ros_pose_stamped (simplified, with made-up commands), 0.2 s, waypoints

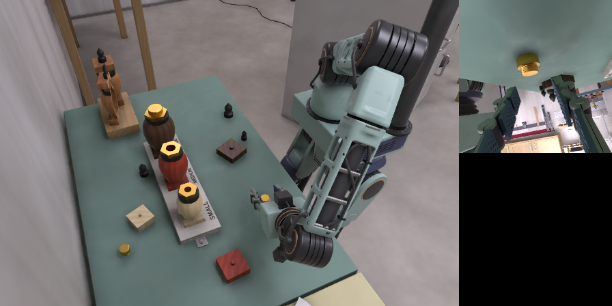R 323 161 962, -18 -84 -52, 98 -21 -1, 48. Base. Camera 633 652 1673, -28 -65 -70, -92 40 0
pose: {position: {x: 0.3229, y: 0.1612, z: 0.9621}, orientation: {x: 0.676, y: 0.548, z: -0.384, w: 0.307}}
gripper: {position: 0.0479}
base: {forward: 0.0000, left: 0.0000, turn_left: 0.000}

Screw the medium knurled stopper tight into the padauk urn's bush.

pose: {position: {x: 0.3220, y: 0.1616, z: 0.9451}, orientation: {x: 0.677, y: 0.548, z: -0.384, w: 0.307}}
